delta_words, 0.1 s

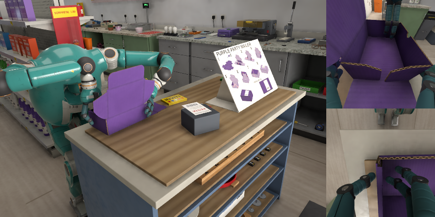R -312 460 949, 0 100 -1, 68 1 73, 33, tips 0 -20 146, 12 41 152, -12 19 147. L -157 466 1060, -62 52 -59, -69 0 72, 126, tips 0 90 136, 12 -89 137, -12 -89 137. Base. Camera 513, -2 41 91, 100 5 0

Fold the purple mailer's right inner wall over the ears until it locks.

R right 4 up 14 near 6 tipaway 8 tipright 6 open 2t500503499i500518495m500498499 L down 1t500500500i500500500m500500500 B500500500
